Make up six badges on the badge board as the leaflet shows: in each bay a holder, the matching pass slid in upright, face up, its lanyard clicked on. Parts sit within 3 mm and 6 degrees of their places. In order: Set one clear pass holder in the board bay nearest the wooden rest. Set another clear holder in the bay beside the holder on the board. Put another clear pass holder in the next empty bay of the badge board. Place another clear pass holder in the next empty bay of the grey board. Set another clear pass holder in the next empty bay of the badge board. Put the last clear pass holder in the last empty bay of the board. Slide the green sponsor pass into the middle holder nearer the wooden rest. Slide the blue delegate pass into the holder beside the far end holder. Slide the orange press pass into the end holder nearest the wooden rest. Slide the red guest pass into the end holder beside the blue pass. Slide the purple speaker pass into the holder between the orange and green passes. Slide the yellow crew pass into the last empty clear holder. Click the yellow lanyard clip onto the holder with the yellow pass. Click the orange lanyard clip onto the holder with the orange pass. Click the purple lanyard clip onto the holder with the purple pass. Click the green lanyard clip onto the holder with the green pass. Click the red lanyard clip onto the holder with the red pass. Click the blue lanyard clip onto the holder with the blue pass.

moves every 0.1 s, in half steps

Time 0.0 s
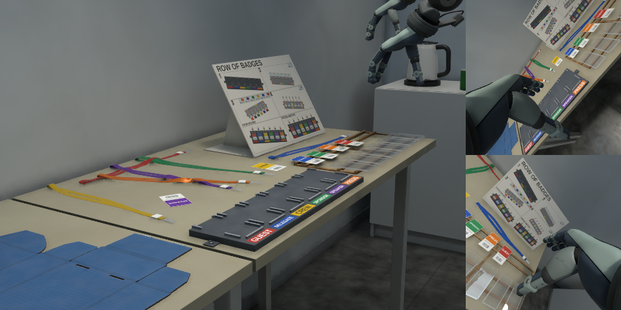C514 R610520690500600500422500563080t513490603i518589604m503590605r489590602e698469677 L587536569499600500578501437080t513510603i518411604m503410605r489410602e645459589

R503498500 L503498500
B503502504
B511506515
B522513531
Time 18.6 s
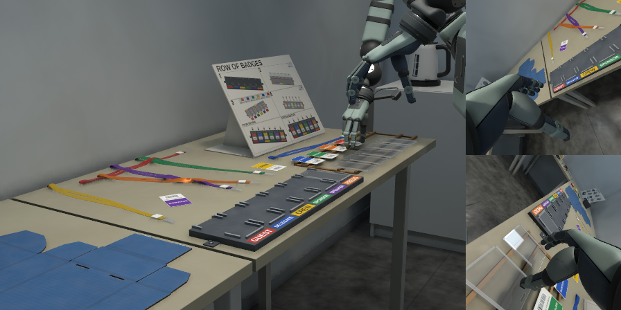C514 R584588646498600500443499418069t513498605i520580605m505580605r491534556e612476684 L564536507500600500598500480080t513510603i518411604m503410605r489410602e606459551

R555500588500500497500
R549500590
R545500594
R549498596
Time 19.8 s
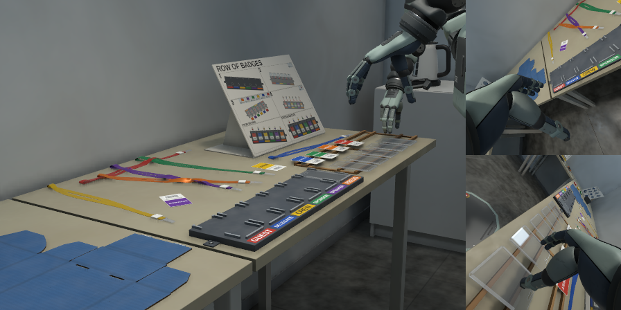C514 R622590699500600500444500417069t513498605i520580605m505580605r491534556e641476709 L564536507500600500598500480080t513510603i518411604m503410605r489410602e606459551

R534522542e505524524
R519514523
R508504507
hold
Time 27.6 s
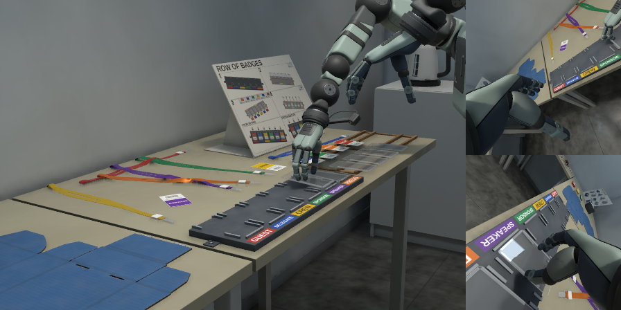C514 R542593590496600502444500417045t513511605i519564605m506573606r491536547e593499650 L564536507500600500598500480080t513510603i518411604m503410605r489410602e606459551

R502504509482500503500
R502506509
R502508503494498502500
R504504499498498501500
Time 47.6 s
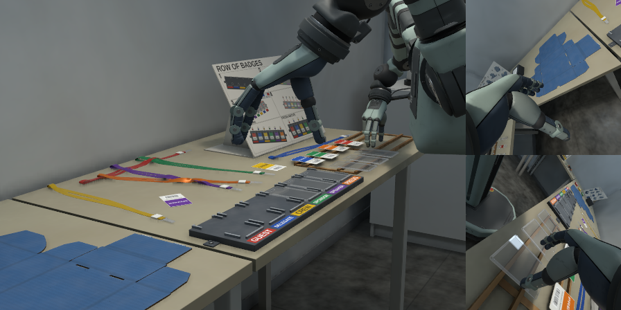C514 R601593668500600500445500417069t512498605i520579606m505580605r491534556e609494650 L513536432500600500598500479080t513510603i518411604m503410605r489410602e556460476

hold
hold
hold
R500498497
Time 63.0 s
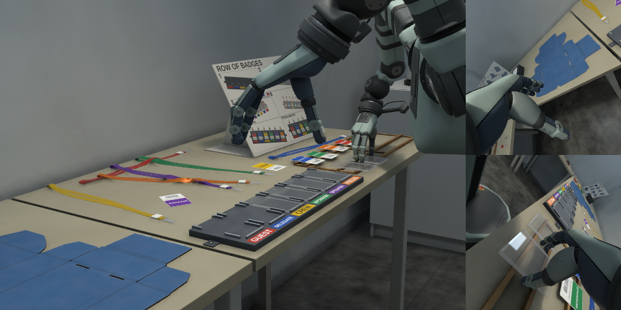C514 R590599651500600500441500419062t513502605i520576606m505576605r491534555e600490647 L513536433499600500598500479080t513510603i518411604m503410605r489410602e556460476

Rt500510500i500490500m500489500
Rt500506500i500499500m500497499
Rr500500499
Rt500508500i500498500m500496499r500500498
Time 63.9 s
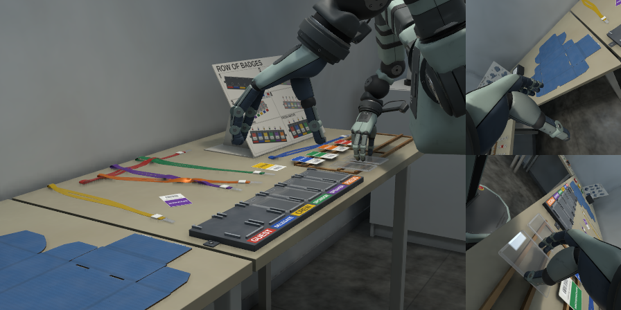C514 R590598651500600500441500419049t513509605i520570606m505571605r491534553e600490647 L513536432500600500598500479080t513510603i518411604m503410605r489410602e556460476

R500474497t501510499i500496499m500494499r500501498
R487460480t500511499m500493499
R472452459t501512499i499496500r500500498
R458456439t501513498i499495500m500492498r500500498
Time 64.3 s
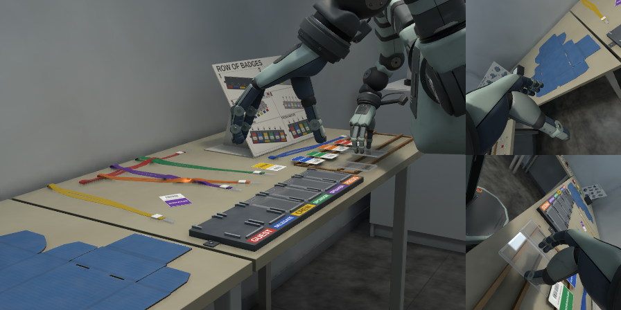C514 R588591647500600500441500419048t513509605i520569605m505571605r491535551e597483642 L514536433499600499598500479080t513510603i518411604m503410605r489410602e556460476

R447466425t501514498m500491498r500500498
R443480416t501512499m500491499r500501498
R441488414t500510499r500501498
R441494417501498502500i500501500m500491499r500501498
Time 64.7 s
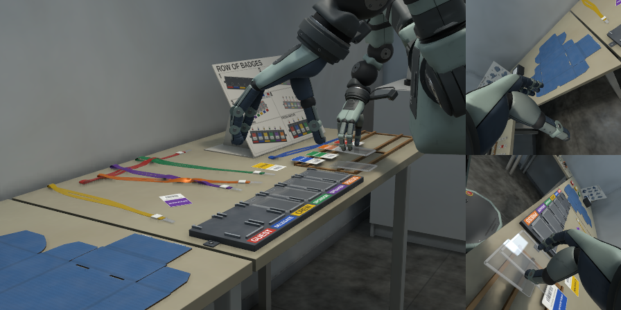C514 R575587631500600500441500419045t513511605i519565605m505573606r491535549e589476633 L513536432500600500598500479080t513510603i518411604m503410605r489410602e556460476

R441496417t500509499
R438498419r500501499
R434498424t500508499
R428498426500500503500
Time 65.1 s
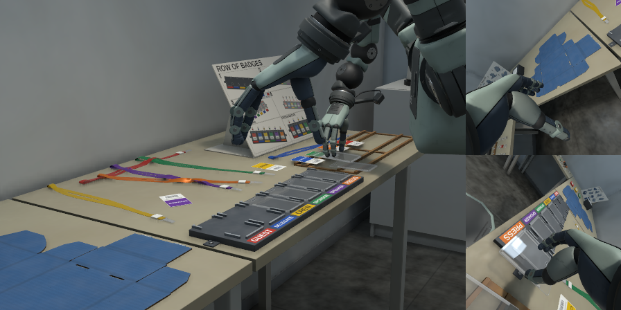C514 R562586614500600501442501418045t513511605i519566605m505573606r491536547e581473625 L513536432499600500598500479080t513510603i518411604m503410605r489410602e556459476

R428500424
R432500421
R437498415501498502500
R443498410
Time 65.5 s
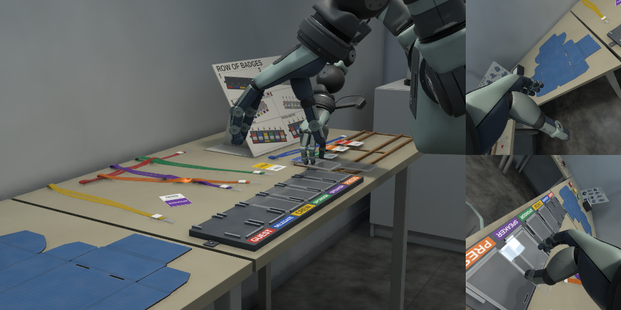C514 R547586597499600501443501418045t513511605i519566605m505573606r491536547e571473615 L513536432500600500598500479080t513510603i518411604m503410605r489410602e556459476

R451498410
R453498410500500503500
R453498410
R449500414
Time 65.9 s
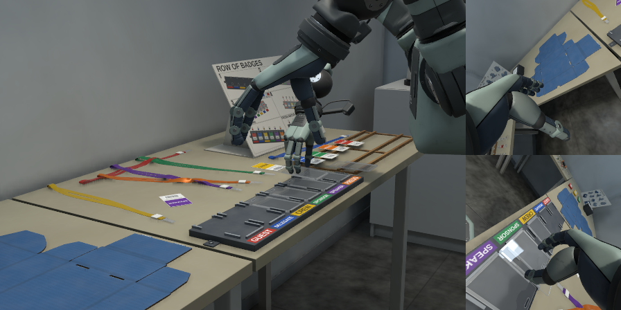C514 R536586577498600502443500418045t513511605i519566605m505573606r491536547e563473600 L513536432499600500598500479080t513510603i518411604m503410605r489410602e556459476

R443500416501498502500
R441500417e478510417
R441498417500500503500
R441502417500500503500e484516447
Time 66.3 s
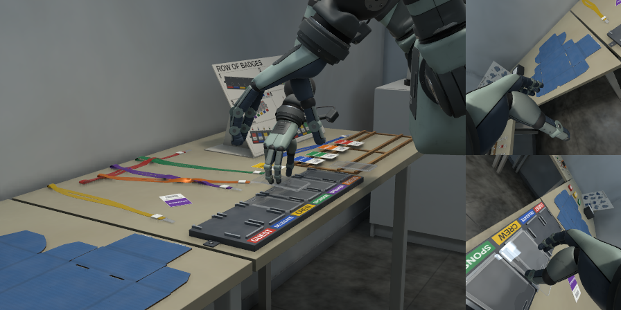C514 R523586559498600502444501417045t513511605i519566605m505573606r491536547e558475583 L513536432500600500598500479080t513510603i518411604m503410605r489410602e556460476

R440504420e481520481
R443510423e474528495
R448518429e469538498
R460528445e466544495
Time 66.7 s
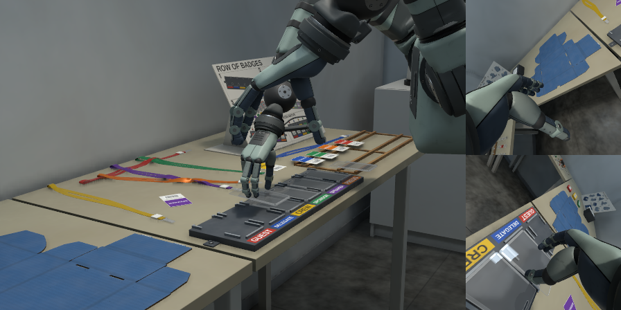C514 R511589542497600502444500417045t513511605i519566605m505573606r491536547e553480580 L513536432499600500598500479080t513510603i518411604m503410605r489410602e556459476

R475532463e472542499
R490522483e483526500
Re492512503
R502498503500498503500
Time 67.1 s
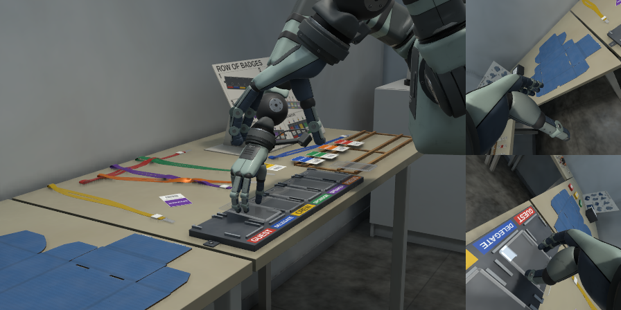C514 R507594537497600502444500417045t513511605i519566605m505573606r491536547e549486580 L513536432500600500598500479080t513510603i518411604m503410605r489410602e556459476

hold
hold
hold
hold
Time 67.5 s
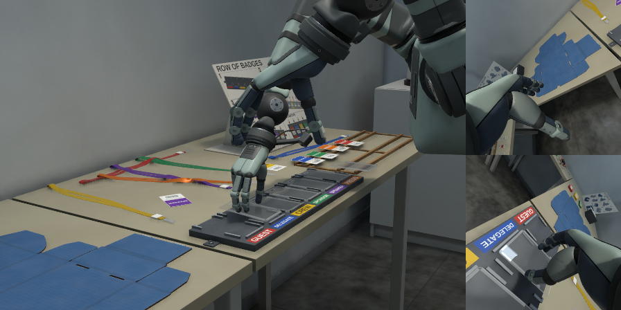C514 R507594537496600502444500417045t513511605i519566605m505573606r491536547e549486580 L513536432500600500598500479080t513510603i518411604m503410605r489410602e556459476

hold
R502498503
hold
hold
hold
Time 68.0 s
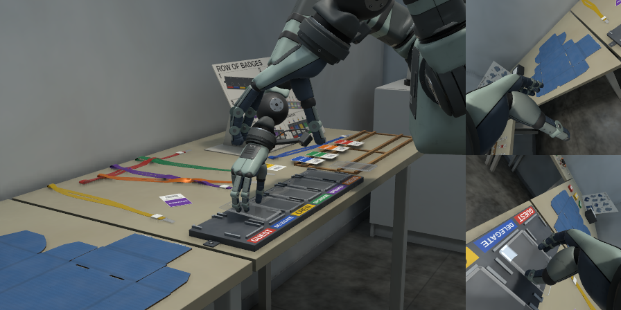C514 R507594537496600502444500417045t513511605i519566605m505573606r491536547e549486580 L513536432500600500598500479080t513510603i518411604m503410605r489410602e556459476

R505500506493502500500
R504504509487502502500
R504506509490500503500
R504508505
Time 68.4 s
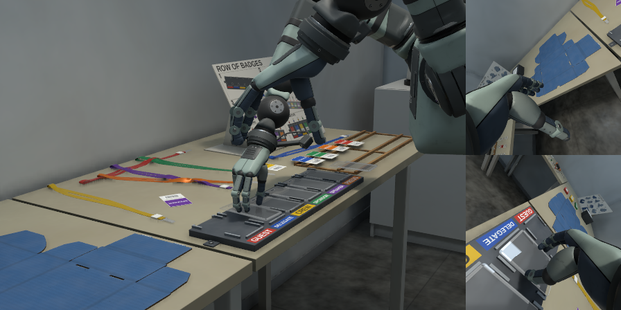C514 R507595538495600496444494417045t513511605i519566605m505573606r491536547e548488584 L513536432500600500598500479080t513510603i518411604m503410605r489410602e556459476

R504504502498500501500
R506502501500500500500
R504502499505500496500
R503504498510500493500
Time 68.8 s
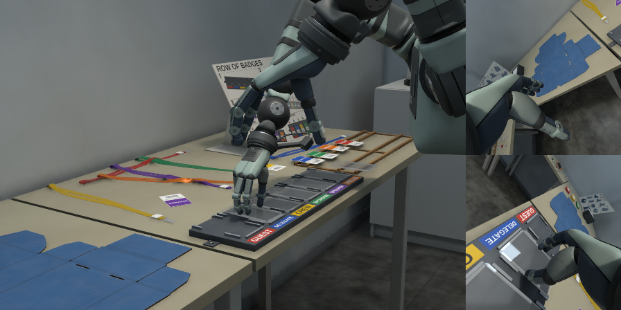C514 R508596538497600498444496417045t513511605i519566605m505573606r491536547e548488584 L513536432500600500598500479080t513510603i518411604m503410605r489410602e556459476

R503502498
R503500498
hold
R503498500500500500500
hold
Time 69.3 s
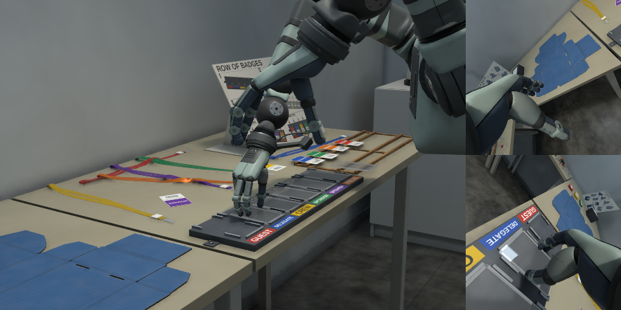C514 R508596538499600500444499417046t513511605i519566605m505573606r491536547e548488582 L513536432500600500598500479080t513510603i518411604m503410605r489410602e556459476

hold
hold
hold
R504498499
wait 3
Rm500492498
Rt501503500i500504500m500495499r500499501
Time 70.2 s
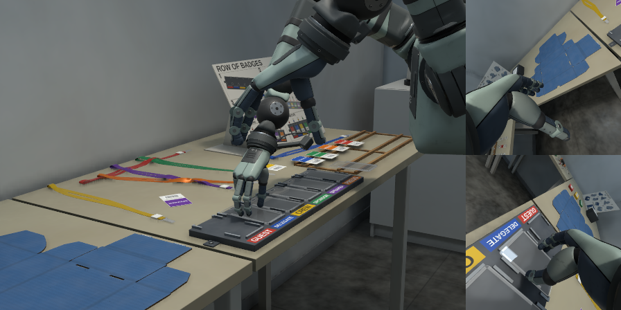C514 R508596538499600500444499417046t511511605i519566605m505573606r491536547e548488581 L513536432500600500598500479080t513510603i518411604m503410605r489410602e556459476

Rt501494501i501510501m500502500r500499504
Rt501489500i501513500m500507500r500497506
Rt501488500i501510500m500508500r500498506
Rr500499504
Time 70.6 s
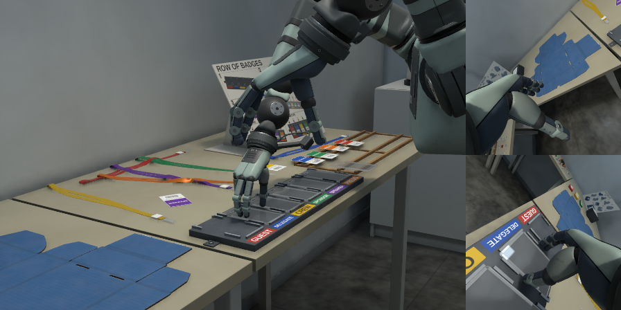C514 R508596537499600500444499417063t512502605i520578606m505578606r491534553e548488581 L513536432500600500598500479080t513510603i518411604m503410605r489410602e556459476

Ri500502500r500500503
Rt500499500
hold
hold
R514482519
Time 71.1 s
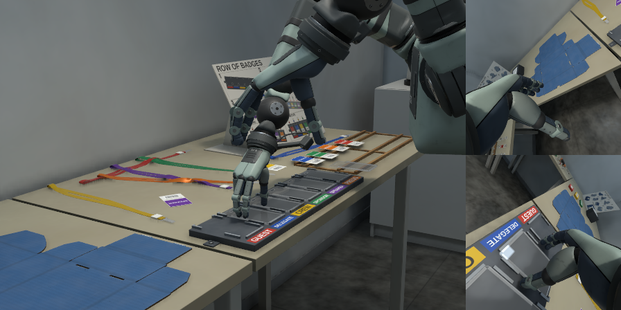C514 R508596538499600500444499417069t512498605i520580606m505580605r491534556e548488581 L513536432500600500598500479080t513510603i518411604m503410605r489410602e556459476

R530464540
R548460562
R561470579
R568482589
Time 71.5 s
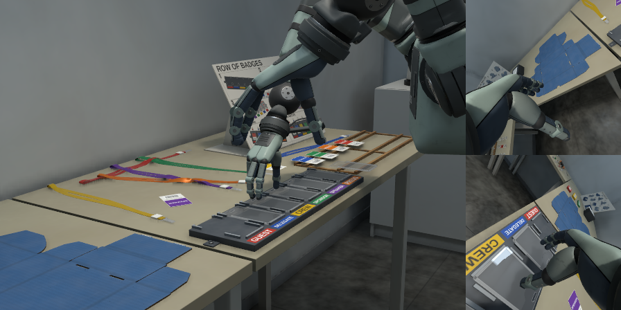C514 R517589549498600500444499417069t512498605i520580606m505580605r491534556e554479590 L513536432499600500598500479080t513510603i518411604m503410605r489410602e556459476

R567492590500498497500
R568496592
R567498590
R568500589
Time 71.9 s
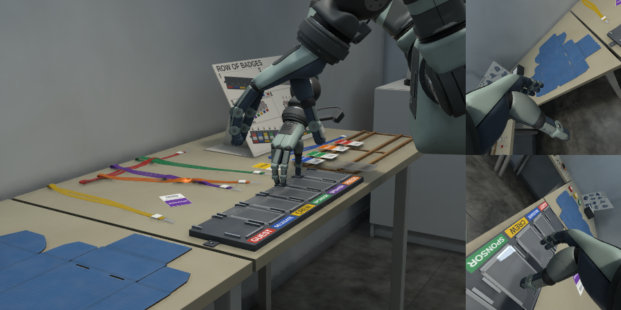C514 R531588569499600500444500417069t512498605i520580606m505580605r491534556e562476606 L513536432500600500598500479080t513510603i518411604m503410605r489410602e556459475

R568500592
R563500595
R555500598502498499500
R555500598
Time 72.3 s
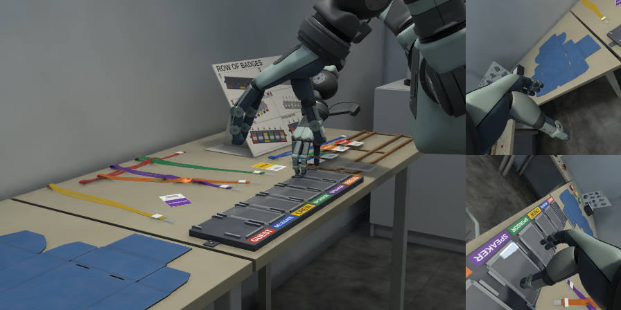C514 R544588589499600500444500417069t512498605i520580606m505580605r491534556e573475622 L514536432500600500598500479080t513510603i518411604m503410605r489410602e556459475

R563498595499498498500
R573498588
R579500583
R579500583
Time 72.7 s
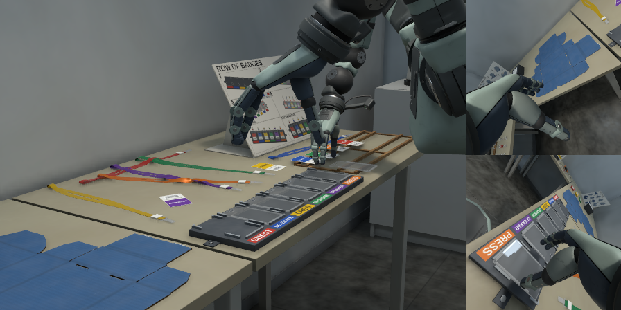C514 R558588608499600500445499416069t512498605i520580606m505580605r491534556e588474631 L513536432500600500598500479080t513510603i518411604m503410605r489410602e556459475

R573502582e528500511
R570506585502498499500e507506510
R565510584
R552516571
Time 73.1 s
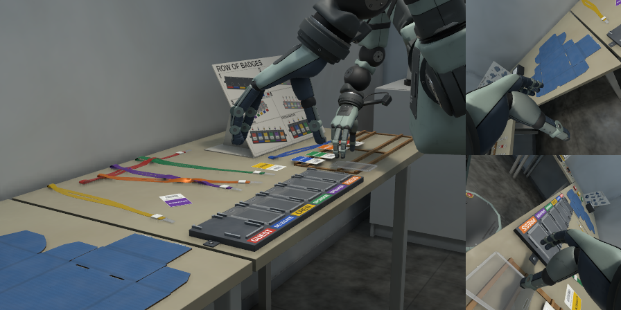C514 R573589626500600500446500416069t512498605i520580606m505580605r491534556e593476635 L513536432500600500598500479080t513510603i518411604m503410605r489410602e556460476

R538522549
R521516525
R508506507
R502498499502500499500
